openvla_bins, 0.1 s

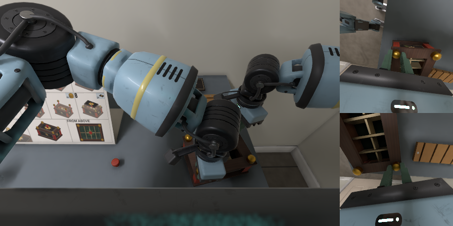R 213 44 541, 0 65 76, -32 -72 61, 22. L 84 154 449, -1 64 77, -6 -77 64, 23. Base. Head 0 50. Camera 541, 0 -64 -76

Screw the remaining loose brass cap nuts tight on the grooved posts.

128 128 128 128 128 128 45 128 128 128 127 155 162 45 128 128 128 128 128
